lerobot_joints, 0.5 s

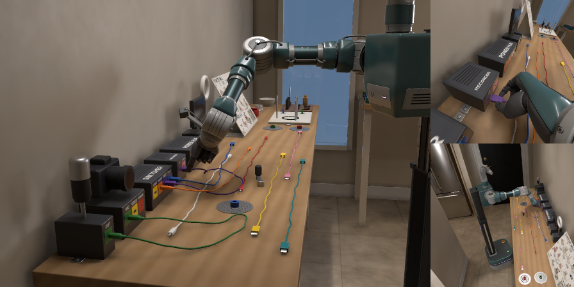R joints 94 16 -126 79 -111 92 4, 626 -165 55, 46 -17 -87, -29 -96 3, 4, tips 15 34 124, 16 61 125, 7 45 63, -10 43 55, -22 42 50. Torso joints 740. Base. Camera 708 1234 454, -11 -97 -23, -99 12 -2
{"j1.pos": 93.7, "j2.pos": 16.2, "j3.pos": -126.2, "j4.pos": 78.7, "j5.pos": -111.1, "j6.pos": 92.3, "j7.pos": 3.6, "grip.pos": 4, "thumb_x.pos": 14.6, "thumb_y.pos": 34.0, "thumb_z.pos": 123.6, "index_x.pos": 15.5, "index_y.pos": 60.7, "index_z.pos": 124.7, "middle_x.pos": 6.9, "middle_y.pos": 45.0, "middle_z.pos": 62.7, "ring_x.pos": -9.8, "ring_y.pos": 43.0, "ring_z.pos": 55.3, "little_x.pos": -22.2, "little_y.pos": 42.0, "little_z.pos": 50.3, "t1.pos": 739.5, "forward.pos": 0.0, "left.pos": 0.0, "turn_left.pos": 0.0}

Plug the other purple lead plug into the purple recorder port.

{"j1.pos": 92.6, "j2.pos": 14.6, "j3.pos": -125.5, "j4.pos": 74.5, "j5.pos": -109.7, "j6.pos": 92.9, "j7.pos": 2.8, "grip.pos": 0, "thumb_x.pos": 21.5, "thumb_y.pos": 67.0, "thumb_z.pos": 108.1, "index_x.pos": 22.5, "index_y.pos": 28.2, "index_z.pos": 108.3, "middle_x.pos": 6.8, "middle_y.pos": 45.0, "middle_z.pos": 62.8, "ring_x.pos": -9.9, "ring_y.pos": 43.2, "ring_z.pos": 55.1, "little_x.pos": -21.9, "little_y.pos": 42.1, "little_z.pos": 50.2, "t1.pos": 739.5, "forward.pos": 0.1, "left.pos": -0.1, "turn_left.pos": 0.0}
